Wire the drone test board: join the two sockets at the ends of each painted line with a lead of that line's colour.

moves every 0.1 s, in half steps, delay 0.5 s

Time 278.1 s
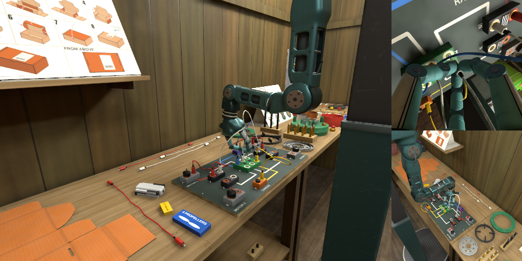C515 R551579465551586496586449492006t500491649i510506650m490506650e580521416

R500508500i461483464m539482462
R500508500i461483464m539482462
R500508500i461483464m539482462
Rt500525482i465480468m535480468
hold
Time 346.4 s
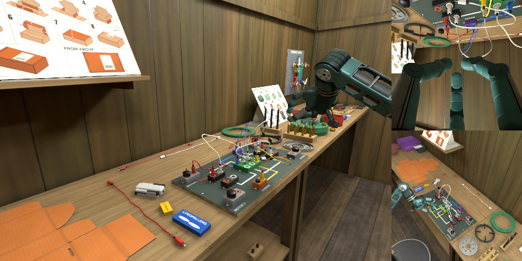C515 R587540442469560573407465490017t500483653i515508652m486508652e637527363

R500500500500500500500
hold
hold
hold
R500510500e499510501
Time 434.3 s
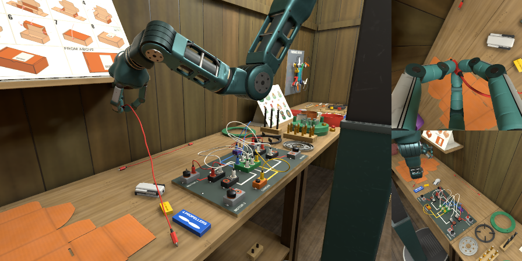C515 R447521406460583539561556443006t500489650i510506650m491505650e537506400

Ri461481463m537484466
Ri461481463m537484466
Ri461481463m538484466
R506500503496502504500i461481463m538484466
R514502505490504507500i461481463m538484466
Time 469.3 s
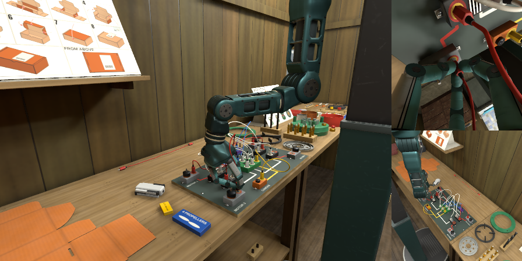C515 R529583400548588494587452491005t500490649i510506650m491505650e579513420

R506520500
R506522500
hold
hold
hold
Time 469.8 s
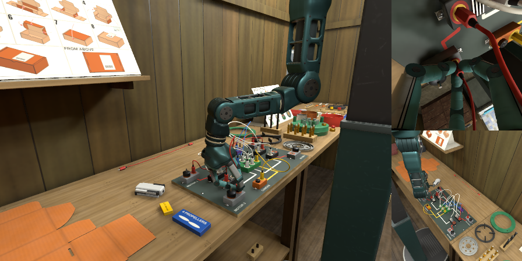C515 R529585400548588494587452491005t500490648i511506650m491505650e579513420

R503510500
R500502500
R499500499
R499498499t500522486i465480469m534481469
Rt500515491i473485479m526485479
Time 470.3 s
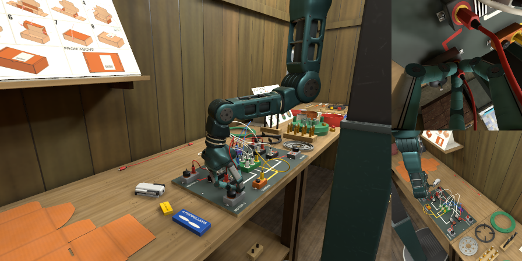C515 R529586400547588494588453491004t500492647i511506650m491505650e579513420

R500498500t500499500i492495494m507496494
Rt500489504i506504501m492504501
Rt500487505i508505502m490506502
Rt500487505i509505503m490506503
Rt500487505i505503502m495503502
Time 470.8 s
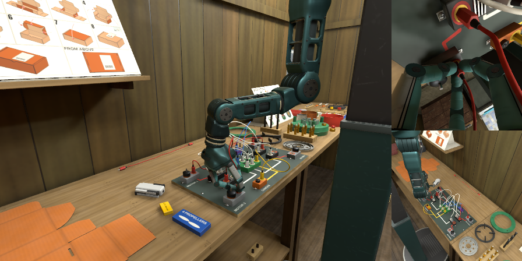C515 R529586400548588494587452491005t500491647i511506650m491505650e579513420

Rt500486505i501501500
R497502500t500485505m501500500
R497500500t500484505
R497496500t500484506
R500492500t500484505
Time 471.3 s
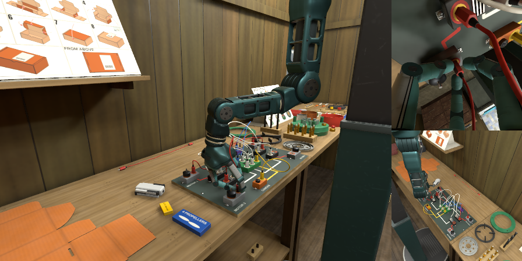C515 R529585400548588494587452491021t500485650i518510652m482510652e579513420

R500490500
R500492500t500488503
hold
Rt500496502
Rt500498501
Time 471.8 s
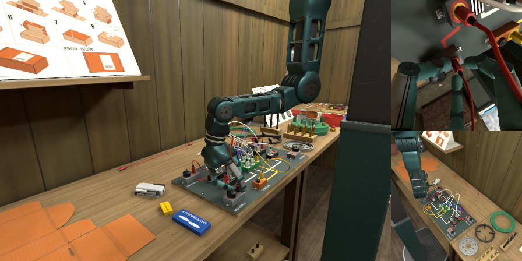C515 R529584400547588494587452491026t500480651i519511652m481511653e579513420

R499500501t500497501i502501500m498501500
R493482502t500497500
R485460502i502501500m498501500
R475442501t500502498i502501500m497501500
R465434500t500505498i502501500
R453426495
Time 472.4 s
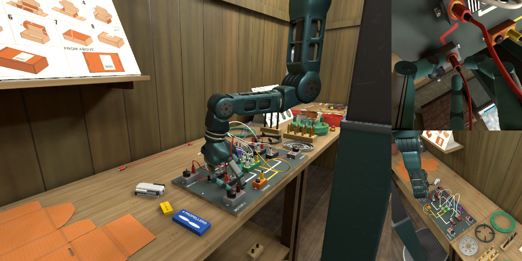C515 R529582400547588494587452491032t500471655i519511652m481511653e580513420

R443420491
R442410490
R446400494t500502499i499499499m502499499
R456398503t500502500i499500500m501500500
R465404511t500503500i498499500m502499500
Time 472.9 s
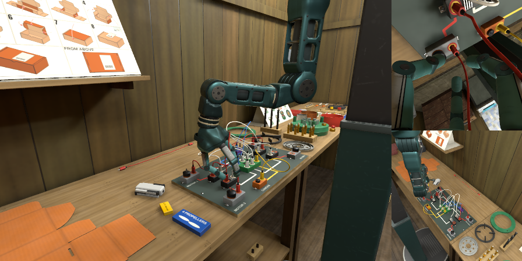C515 R523570400547588494588452491037t500472653i522513652m478513653e576513419

R479420516t500505498i495497498m506497498
R491452513t500501500i499499500m502499500
Rt500504499i495497498m505497498
Rt500508497i490494496m510494495
Rt500499501i501501501m498501501
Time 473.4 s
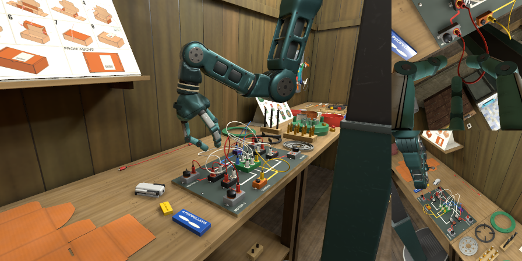C515 R510546399547588494588453491034t500475653i522513652m478513652e559511415

hold
hold
hold
Rt500499500
hold
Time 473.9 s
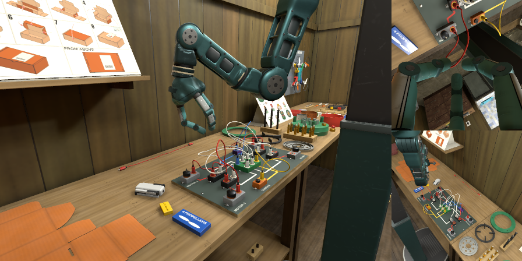C515 R508537401547588494587452491016t500483650i514508649m487508649e553510414

hold
R500490506499506510500t500502500i499500500m501499500
R499478516498514523500t500507497i492495496m509495496
R499468534501528531500t500502500i499499500m502499500
R495466553503540532500t500505498i495497498m505497498
R493474572505552524500t500512495i487492493m514492493
R491486587506560517500t500501500i500500501m501500500
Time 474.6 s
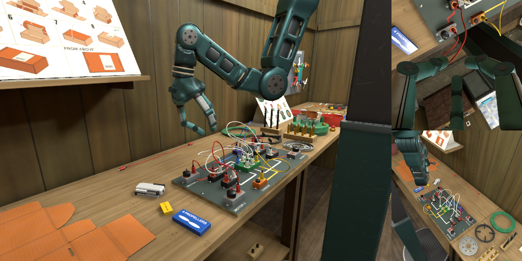C515 R508537401548588494587452491030t500477653i520511652m480512652e553510414

R488494592508562512500t500504499i494497498m506496497
R487498597509560514500t500493504i508505505m491505505
R487502602512558514500
R489506607515560514500
R487512611516560512500
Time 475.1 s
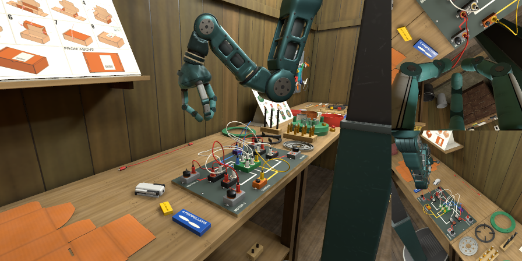C515 R506531411523596486590473465011t500486650i512507649m489507649e560512418

R486516618517560511500t500499500
R482520628520560508500
R480522634521558503500
R479524635523554502500
R480524637524550500500
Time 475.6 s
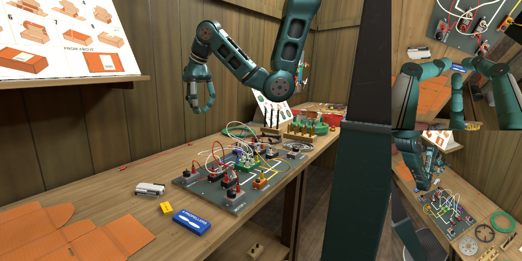C515 R502530437503599486561487422020t500482652i516509652m484509652e562512422

R480524637524546498500
R479524638524542495500
R479524638522536493500
R476524638521530492500
R473522633518522492500
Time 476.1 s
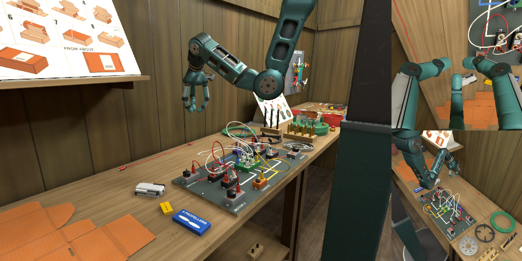C515 R498535470494600503514504401022t500481653i517510653m483510653e557511428

R471518623517516494500
R470512597514508497500
R470508568510502501500
R479504535506498503500
hold
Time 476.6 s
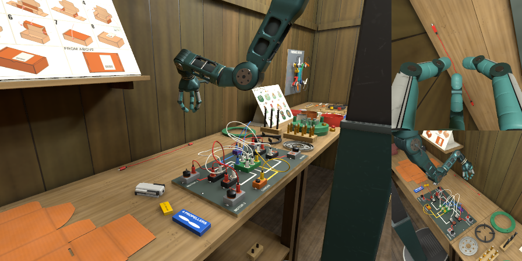C515 R493541506503597523480523405022t500481652i517510653m483510653e543503441

hold
hold
hold
hold
R500504500
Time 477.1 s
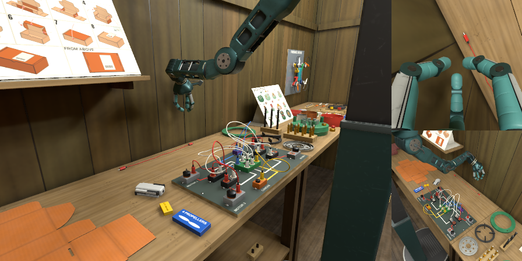C515 R487544528507595532474532409022t500481652i517510653m483510653e531491454

R500512500e500512500
R500524500e500528500
R500538500e500542500
R500550500e500546500
R500560500e500544500
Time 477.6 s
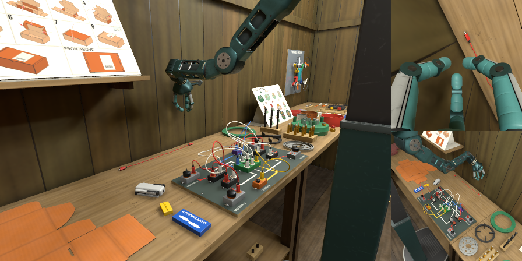C515 R487544528506594532474533409022t500481652i517510653m483510653e531491454

R500550500e500542500
R500542500e500542500
R500540500e500542500
R500544500e500542500
R500542500e500544500
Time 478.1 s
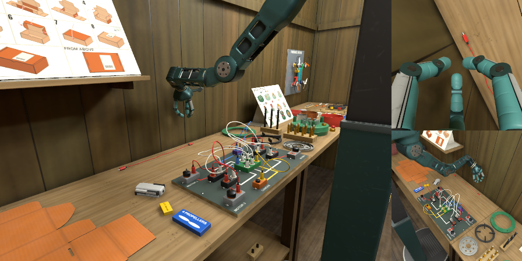C515 R487554528506594532474533409022t500481652i517510653m483510653e531498454

R500542500e500544500
R500542500e500544500
R500542500e500544500
R500542500e500544500
R500544500e500544500
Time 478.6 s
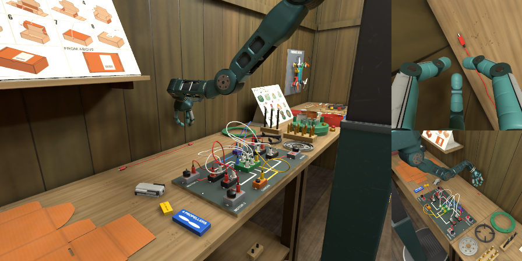C515 R487565528506594532474533409022t500481652i517510653m483510653e531509454

R500540500e500544500
R500530500e501544499
R500516500e501530499
R500506500
hold
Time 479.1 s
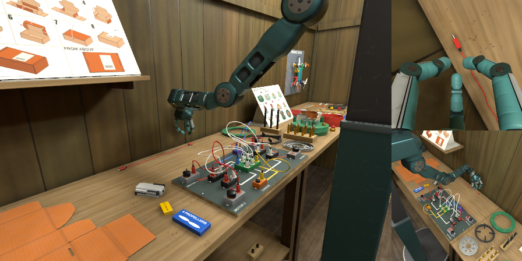C515 R487576528506594532474533409022t500481652i517510653m483510653e531520454

hold
hold
R511522521500502500500
R521544539
R518550536501502501500
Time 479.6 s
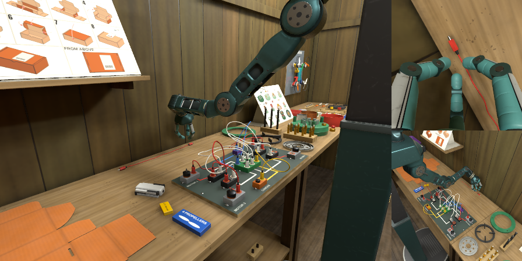C515 R487582528506594532474533409022t500481652i517510653m483510653e531529454

R509544519
R502532507
R501520499500500500500
R508508491
R516502482
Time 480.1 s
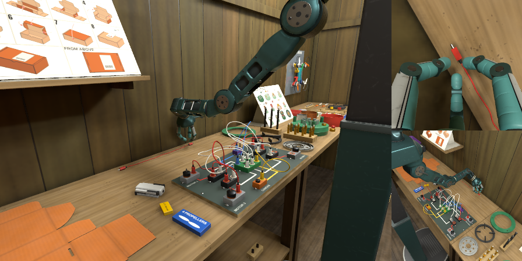C515 R489587533507594532473533409022t500481652i517510653m483510653e531527456

R523502478
R523502475
R523502475
R523502478
R523502478
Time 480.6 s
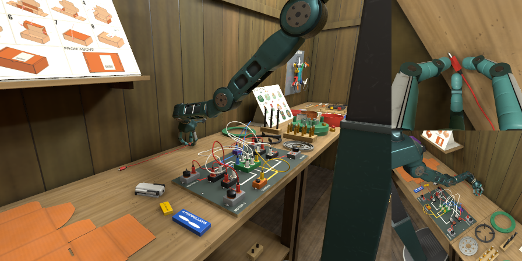C515 R491593533506594533473533410022t500481652i516509652m483510653e530525458

R523502478i502501501
R523502478
R522500479
R514490485
R505478494i502501501
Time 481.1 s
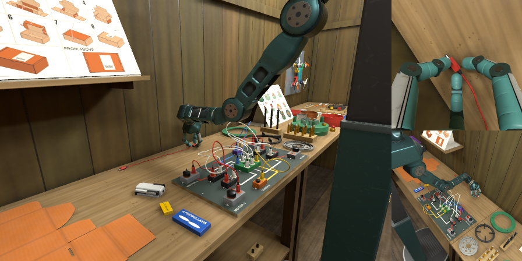C515 R496593527506594533473533410022t500481652i516509652m483510653e538534452

R500460500
R499454501i500500499
R499466501
Ri499500500
hold
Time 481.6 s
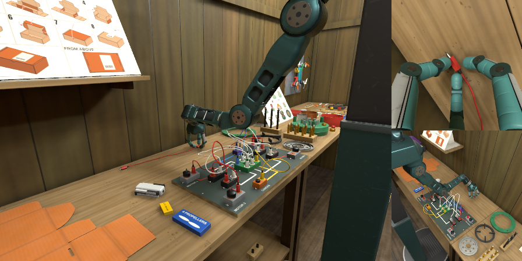C515 R501592523506594533473533410023t500481653i517510653m483510653e544539446

hold
R494498497500510500500
R488496495499520499500
R480492492499530499500
R474492490497538497500
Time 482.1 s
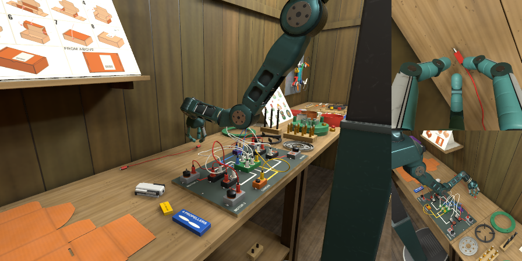C515 R501585523506594533473533410023t500481653i517510652m483510653e544539446

R473490488497542497500
R473490488497540497500
R481492491499532499500
R487492493499522499500
hold
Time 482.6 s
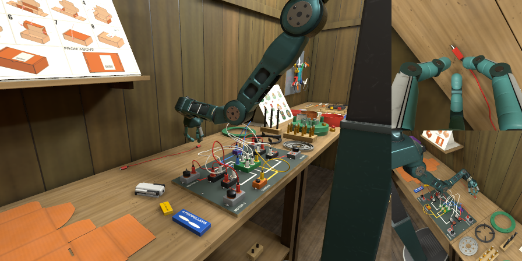C515 R499584522512595530459533415022t500481653i517510653m483510653e539536448

R499498499500504500500
hold
hold
R522532515500502500500t500502500i498499500m502499500
R541560527499504499500t500504499i495497498m505497498
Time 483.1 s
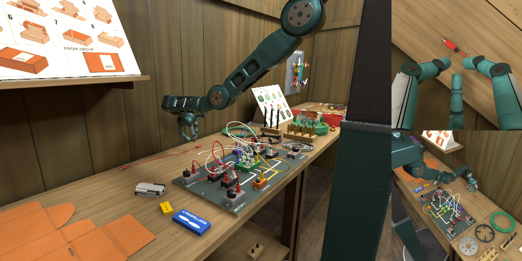C515 R494582519521595524438532429022t500481653i517510653m483510653e525522455

R538562524t500502500i499499500m502499500
R516538512
R503520503
R500512500
R503508503
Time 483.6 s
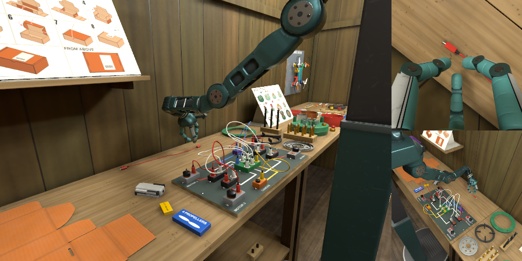C515 R496586521522595524436533430020t500482652i516509653m484509653e524521456

R507508507
R509508511500500500500t500499500
R509508511t500501501i497498500m503498500
R507508507t500499501i495497500m505497500
R507508504
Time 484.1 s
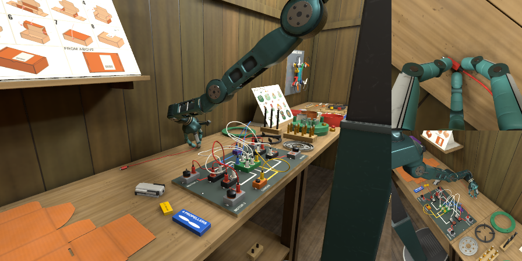C515 R500593523523594524436533431018t500483652i515509653m485508653e523518460

R507508504t500505498i493496496m507496496
R507508504t500507497i493496495m508495495
R506506503t500507497i492495495m508495495
R503502500i491494495m509494495
R504496498t500507497i490494494m510494494
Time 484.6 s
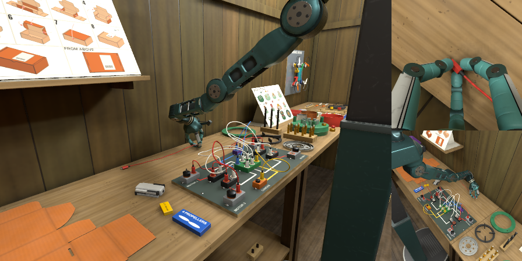C515 R501593525522594524436533431013t500484652i513507653m488507653e524517461

R501488499t500508496i489493493m511493493
R501476499t500509496i488493493m512493493
R500464500i487492492m513492492
R500456500t500508496i486492492m514491491
R501456499t500509496i485491491m515491491
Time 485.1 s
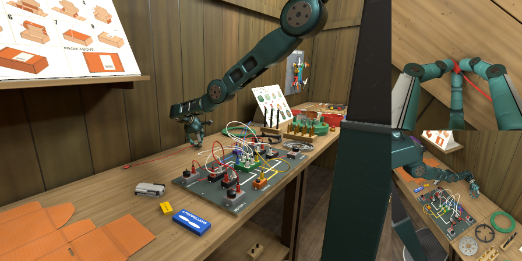C515 R502593526523594524436533431011t500486651i512507652m489507652e525518462

R500470500t500510495i484491490m516490490
Ri483490490m517490489
R500498500t500511494i482490489m518489488
Ri481489488m519489487
Rt500512493i481489487m520488486
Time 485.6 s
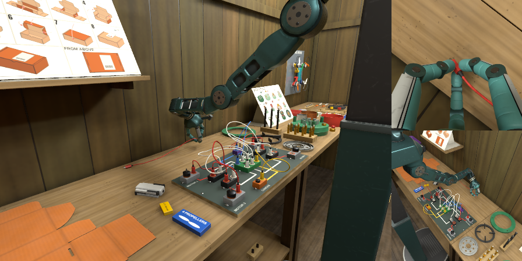C515 R502585526522594524436533431008t500488651i511506651m489506652e528523459

Rt500513493i480488486m521488486
R500492500t500514493i479488485m522487485e500492500
R499476501t500514492i478487484m523487484e500476500
R500458500e500462500
R500446500t500515491i476486483m524486482e501456499
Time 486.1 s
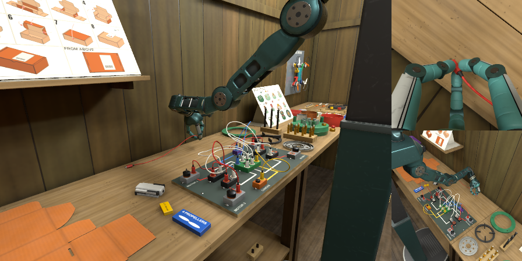C515 R502583526523594524436533431008t500488650i511506651m489506651e529524458

R501446499t500516491i475486482m525486481e501456499
R500452500t500517490i474486481m526485480e500456500
R500456500i474485480m527485479e500456500
R500458500t500518489i473485479m528484478e500456500
R500456500t500519488i472484478m529484477e500456500
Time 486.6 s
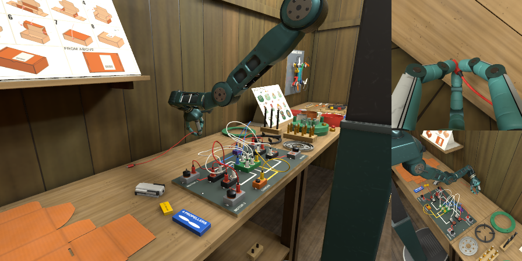C515 R502576526522594524436533431007t500489650i510506651m490506651e529520458

R500464500i471484477e499456501
R500476500t500520487i470484476m530483475e499462501
R500492500t500521487i469483475m531483474
Rt500521486i469483474m532482473
Rt500522486i468483473m532482472
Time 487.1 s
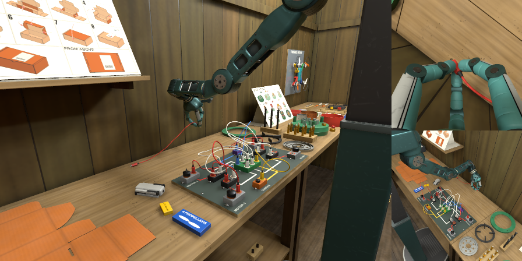C515 R502564526523594524436533431006t500489650i510506651m490506651e529509458

Rt500522485i467482472m533482471
Rt500523485i467482471m534481470
R503498500t500524484i466481470m534481469
R519496509499500501500i465481469m535481468
R539496523496502504500t500525483i465481468m536480467
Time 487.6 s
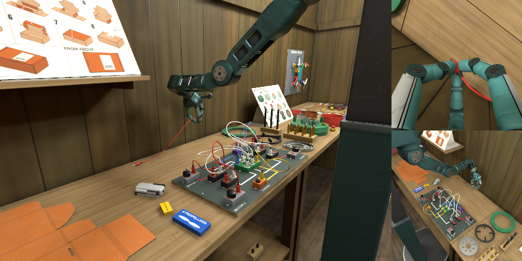C515 R502560526523594524436533431006t500490650i510506651m490506651e529501458

R567494540492504509500t500525482i464480466m536480465
R588494552489504512500
R603492554489504515500
R604494550488506516500i464481466m536480466
R606494541487506518500i464481466m536480466
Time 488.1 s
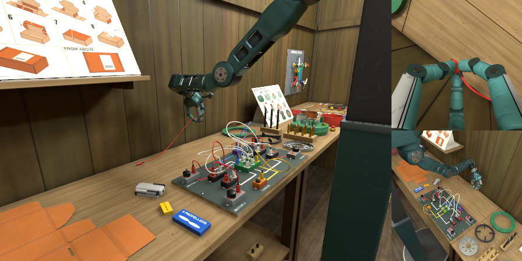C515 R505560527522595523436532430006t500490650i510506651m490506651e530502458

R608494534485506516500t500525483i464481466m536480466
R610496525484506518500i464481467m537480466
R611494518484506520500i464481467m537480466
R616496507484506520500i464481466m537480466
R616496495482508519500i463481466m537481465
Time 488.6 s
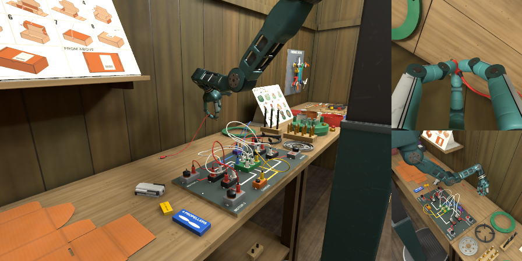C515 R528558539511599513430517431005t500490650i510506651m490506651e544508464

R612496481481508521500i463481466m537481465
R606496470482508519500i463481466m537481465
R603496456482506519500i463481466m537481465
R598496444482506519500i463481466m537481465
R589496430484506518500i463481466m537481465
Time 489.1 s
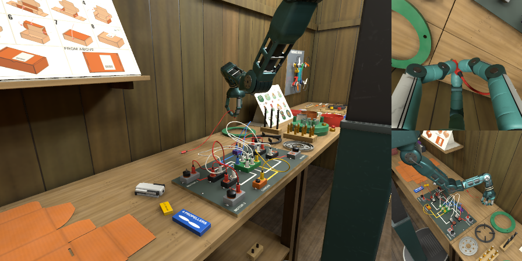C515 R556558543494600498425494434005t500490650i510506651m490506651e562510469

R579496420485506516500i463481466m537481465
R566498411485506516500i463481466m537481465
R551498403486504515500i463481466m537481465
R531500395489504512500i463482466m537481465
R514502390491502510500i463482466m537481465
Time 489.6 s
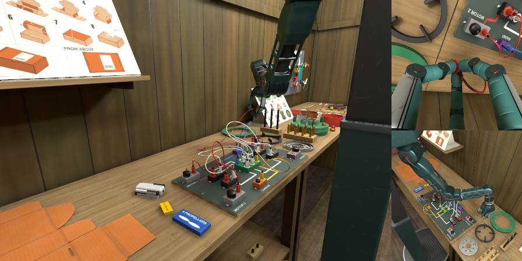C515 R582556532476596484424471442005t500490650i510506651m490506651e578513468

R496506390i463482466m537481465
R480510392496500502500i463482466m537481465
R469530404i463482466m537481465
R466552419i463482466m537481465
R471580446i463482466m537481465
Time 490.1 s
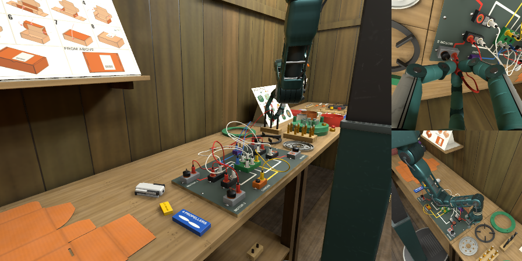C515 R595556508463590476426456449005t500490650i510506651m490506651e587520456

R482596470t500524483i463482466m537481465
R491590489i463482466m537481465
R497568497i463482466m537481465
R500538503i463482466m537481465
R500514500i463482466m537482465
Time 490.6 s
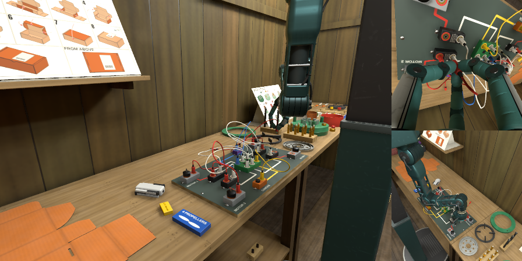C515 R589563483462588474427453450005t500490650i510506651m490506651e581527433

Ri463482466m537482465
Rt500524484i463482466m538482465
Ri463482466m538482465
R501502501501500501500i463482466m538482465
R501504501i462482466m538482465
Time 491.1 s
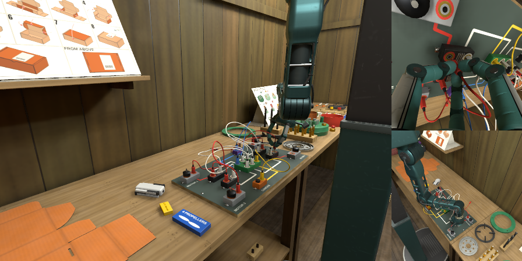C515 R588581481461588473427453450005t500490650i510506651m490506651e579528425

R501506501i462482466m538482465
R500506500i462482465m538482465
R500506500i462482465m538482465
R500508500i462482465m538482464
R500506500i462482465m538482464
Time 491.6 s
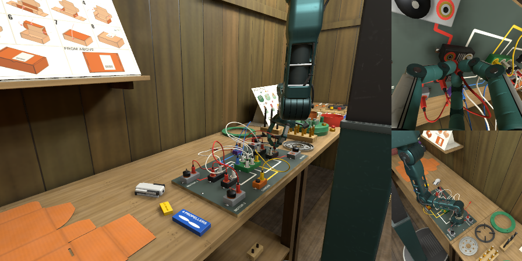C515 R588581481461588474427453450005t500490650i510506651m490506651e579528424

Ri462482465m538482464
Ri462482465m538482464
Ri462482465m538482464
Ri462482465m538482464
R499506499i462482465m538482464
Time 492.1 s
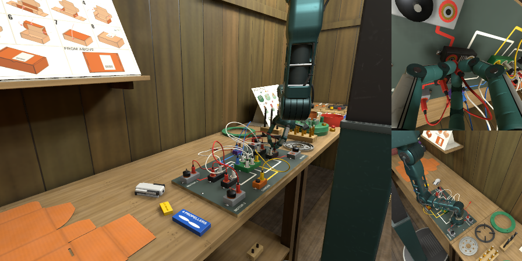C515 R588583481461588474428453450005t500490650i510506651m490506651e579528424

R499508499i462482465m538482464
R499512499i462482464m538482464
R499516499i462482465m538482465
R497518497t500523485i462482465m538482465
R496520496i462483465m538482464
R494524495i462483465m538482464
R494522495i462483466m538482465
R494522495t500526481i465480467m535480467
